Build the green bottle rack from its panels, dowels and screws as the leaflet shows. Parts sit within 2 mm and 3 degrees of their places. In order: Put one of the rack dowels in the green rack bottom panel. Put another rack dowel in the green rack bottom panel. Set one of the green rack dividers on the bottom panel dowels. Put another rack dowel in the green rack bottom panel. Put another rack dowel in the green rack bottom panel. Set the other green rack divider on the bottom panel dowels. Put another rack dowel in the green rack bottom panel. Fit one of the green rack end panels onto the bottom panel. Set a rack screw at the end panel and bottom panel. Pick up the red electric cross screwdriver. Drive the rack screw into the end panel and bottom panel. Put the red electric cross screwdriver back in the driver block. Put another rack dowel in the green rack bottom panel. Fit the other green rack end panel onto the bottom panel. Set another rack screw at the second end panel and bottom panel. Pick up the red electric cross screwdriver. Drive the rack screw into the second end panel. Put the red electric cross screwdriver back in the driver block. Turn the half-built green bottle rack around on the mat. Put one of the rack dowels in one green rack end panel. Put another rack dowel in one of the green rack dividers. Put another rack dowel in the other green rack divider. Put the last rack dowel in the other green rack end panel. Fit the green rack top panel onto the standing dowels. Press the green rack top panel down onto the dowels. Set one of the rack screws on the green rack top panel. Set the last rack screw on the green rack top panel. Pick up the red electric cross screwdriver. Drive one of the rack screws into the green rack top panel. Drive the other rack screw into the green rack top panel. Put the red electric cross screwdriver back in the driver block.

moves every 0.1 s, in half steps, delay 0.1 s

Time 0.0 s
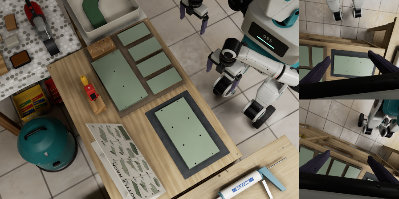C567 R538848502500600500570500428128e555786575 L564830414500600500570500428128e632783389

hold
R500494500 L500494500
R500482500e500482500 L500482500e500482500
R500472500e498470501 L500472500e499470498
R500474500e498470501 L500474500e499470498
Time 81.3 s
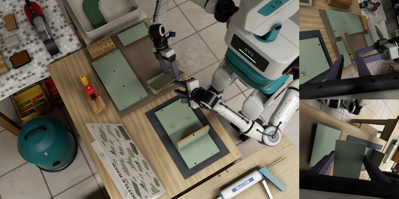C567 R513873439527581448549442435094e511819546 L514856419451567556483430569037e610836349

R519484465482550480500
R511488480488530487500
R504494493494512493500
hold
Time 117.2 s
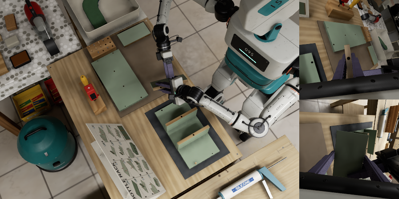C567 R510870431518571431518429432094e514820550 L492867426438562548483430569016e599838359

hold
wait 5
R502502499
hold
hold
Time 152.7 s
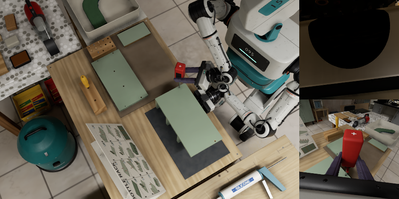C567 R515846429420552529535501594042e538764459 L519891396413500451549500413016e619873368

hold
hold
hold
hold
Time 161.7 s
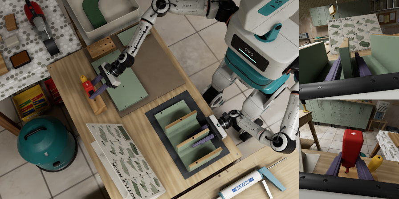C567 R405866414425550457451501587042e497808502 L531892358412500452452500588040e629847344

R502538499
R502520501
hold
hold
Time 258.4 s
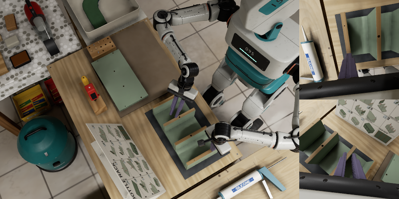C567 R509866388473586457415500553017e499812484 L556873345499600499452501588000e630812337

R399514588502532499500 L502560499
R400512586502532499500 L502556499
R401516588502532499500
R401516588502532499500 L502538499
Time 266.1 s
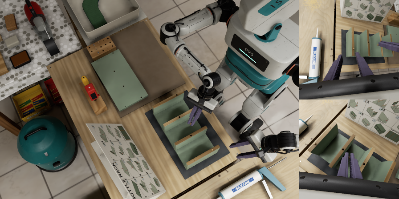C567 R532864372472587459416499554006e508808462 L575848336448585508446460574044e682814338

hold
R500500500
hold
hold
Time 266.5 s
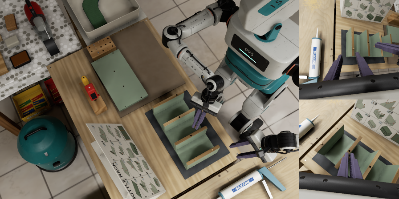C567 R536865369474587457414500551006e510809459 L575848336448585508446460574044e682814338

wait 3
R498500501
hold
hold
R491506484
R481514470
R479522465
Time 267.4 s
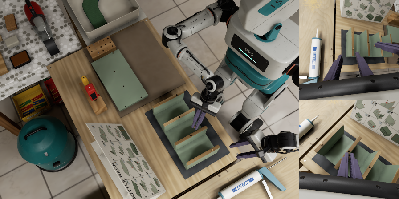C567 R535865368474587458414500551006e510809459 L575848336448585508446460574044e682814338

R480526468
R488522481
R496516493
R499516498
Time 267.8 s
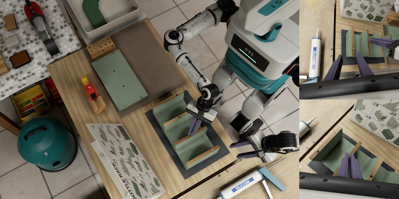C567 R531870362474587458414500551006e511812456 L575848336448585508446460574044e682814338

R499518498
R500512500
hold
hold
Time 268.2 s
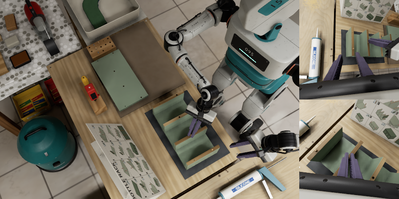C567 R531873361474587457414500551006e511814456 L575848336448585508446460574044e682814338

R498516499
R498524499502500499500
R497530497
R497536497504500499500
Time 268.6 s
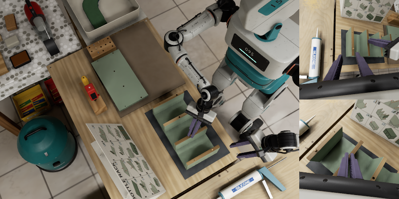C567 R531873361474587457414500551006e511815456 L575847336448585508446460574044e682814338

hold
hold
R498516501501500498500
R501506502500500500511
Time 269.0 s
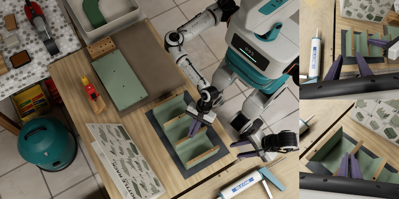C567 R531875361474587457414500551006e512815455 L576847336447585508446460574044e682814338

R501504502
hold
hold
hold
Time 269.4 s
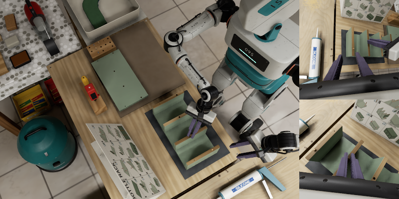C567 R531875361474587457414500551017e511815456 L575848336448585508446460574044e682814338

hold
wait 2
R500478500 L483510511498502494491
R493456506500502500500 L461522524498504486474
R467456535499510498500 L435536540495508476500
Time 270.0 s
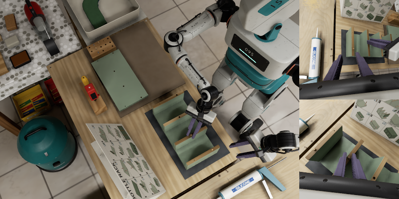C567 R531873361474587457414500551017e511814456 L574848337449586508446461574044e679814337

R436470565500518500500 L415546552491512469468e356482478
R417482585500524500500 L404550562490514465500e333480493
R411490595500526500500 L402550563490512465500e325480514
R411498595502526499500 L402552563490512467500e329484536
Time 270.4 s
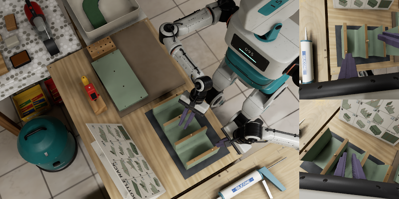C567 R519866374469586460421500561017e505811467 L557858347470595507445477580000e650811333

R411502595502526499500e471496592 L403548560490514467500
R411508595502526499500 L415542552491512471500
R410510596500526500500 L433536543494510479500
R411514595500526500500 L463534523495506489500
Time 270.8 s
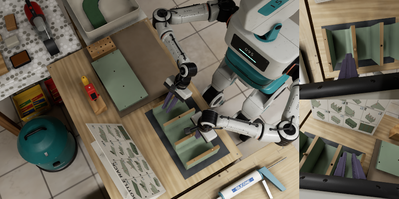C567 R499866395462587467435500576017e498811487 L536868360495600502449496586000e613808345

R413516595502526499500 L488534508
R413516595502526501500 L500536500
R413518595501526502500 L501544498
R411522595502526499500e510504576 L501556498
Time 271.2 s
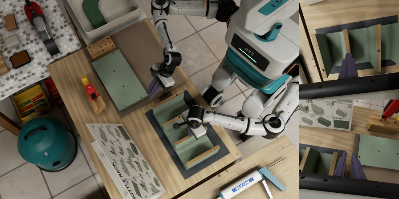C567 R480869416456587475451500587017e497814507 L531873363499600499452500588000e605810350

R409520594502526499500 L501560498
R408518592500526500500 L501558498
R408522592502526499503 L501552498
R408522592502526499500 L501538498
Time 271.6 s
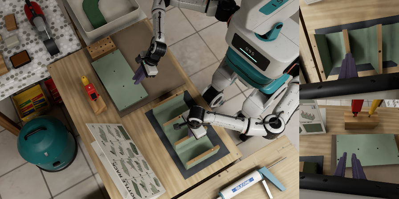C567 R461873438453586484469501595017e500815523 L531875363498600499452500588000e605812350

R410520589500526500500 L501524498
R411520593500526500500 L501514498
R413518593501526502500e507500525 L502506499
R413518595502526501500e505498515 L502504499502500499500
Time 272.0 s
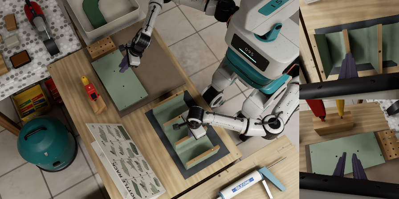C567 R441877458451587493488501599020e503818532 L531875363500600499452501588000e605812350

R413516595502526501500e504500507
R414516597500526500500e500504500
R415518594500526500500e495502491
R420518588501524502500 L501504498
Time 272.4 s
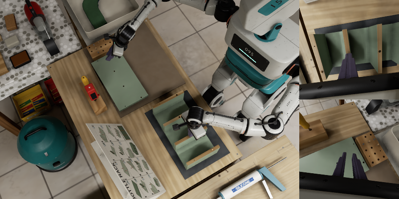C567 R422881479451587504508500600020e504818534 L531875363500600500452500588000e605812350

R428514580501522502500
R445510560501516502500
R463508538501510502500
R480504516501506502500
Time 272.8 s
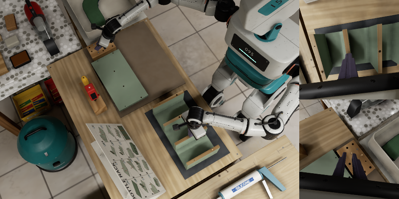C567 R406884497452587512524500597020e502819529 L531875363500600500452500588000e605812350

hold
R499500498
hold
R500504500
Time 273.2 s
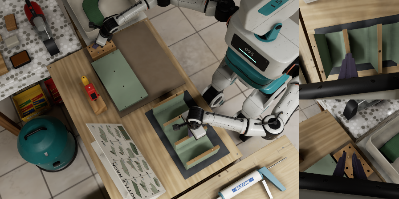C567 R404885499452587513527500596020e501820527 L531875363500600500452500588000e605812350

R494518500
R488532501
R490536501
R496532499
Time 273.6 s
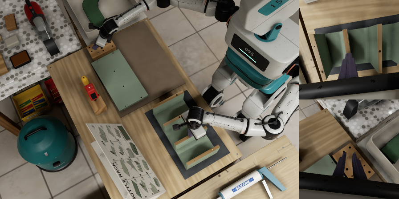C567 R402888500452587513527500596020e501821526 L531875363500600500452500588000e605812350

R499520498
hold
hold
R500500500500500500480
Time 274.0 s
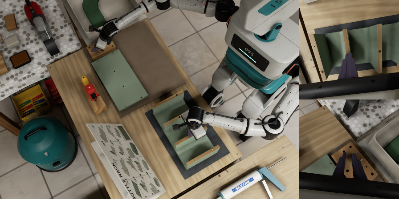C567 R402893500452587513527500596020e500823525 L531875363500600500452500588000e605812350

hold
hold
hold
hold
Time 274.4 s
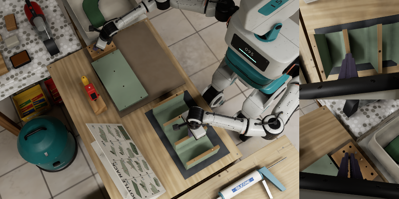C567 R402893500452587513527500596006e500823525 L531875363500600500452500588000e605812350

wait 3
R500478500 L502484499
R499456498 L508462498501500504515
R508442493500498500500 L530446495505498517500
R520438484500494500500 L558442493510498533534e619484429
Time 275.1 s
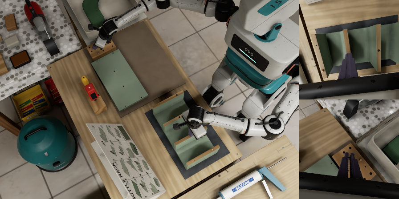C567 R402888500452587513527500596006e501821525 L532871363499600500452499588000e606810350

R548448457500488500500e513480536 L579440491513496544500
R575468430500480500500e516482541 L589436492514496548536
R591482419500476500500 L588438493514498546500
R594486416499474498500 L581444493513498544500
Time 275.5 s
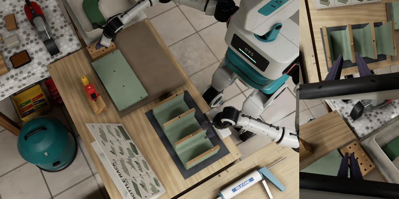C567 R412877490450586509517500598006e503817533 L547858361469595507453478585044e639809335

R595484413499474498500 L561458494512498534500
R595484413501474498500 L541472496508500521500
R593484414501474498500 L520486498505500509500
R595486413499474498500
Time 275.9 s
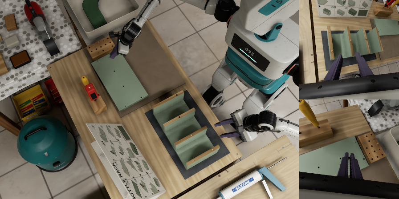C567 R433873472449586499498500600006e505816537 L561848360445583513460460583044e668813334

R597484411499474498500e492490481 L500500500500500500500
R597484411499474498500e488484472 L500500500
R595484413499474498500
R595484413499474498500
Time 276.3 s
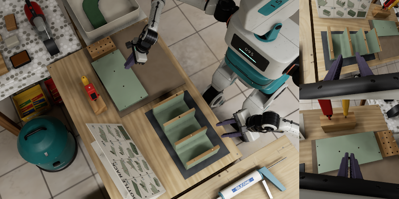C567 R454869453450586489478500598006e504814533 L562848360444582513460460582044e670814335

R596484415499474498500
R596482415499474498500
R595482413500474500500
R597484413500474500500e484482425
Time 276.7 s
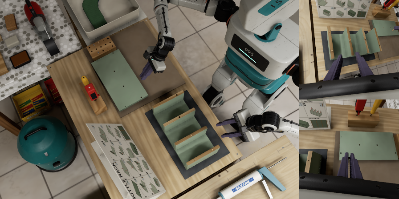C567 R475866434454586480460500591006e500813523 L562848360444582513460460582044e670814335

R598490415499474498500
R596492415499474498500
R598496415499474498500
R598502415500474500500
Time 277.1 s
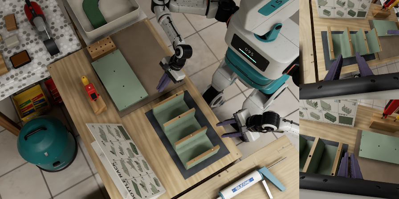C567 R497863416459587471443500582006e497810505 L562848360444582513460460582044e670814335

R593506418500476500500e509492410
R584508425498476499500e514494421
R566506443498482499500
R544506464500488500500
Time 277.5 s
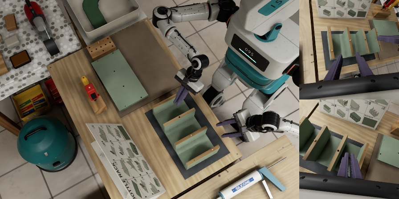C567 R517864398465587464428499570006e499808484 L562848360444582513460460582044e670814335

R523502481
hold
R500500500
hold
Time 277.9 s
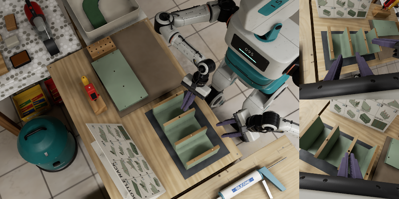C567 R523864393467587463425499566006e501808478 L562848360444582513460460582044e670814335

R498502499
R488506487
R478514475498498501500
R476522469
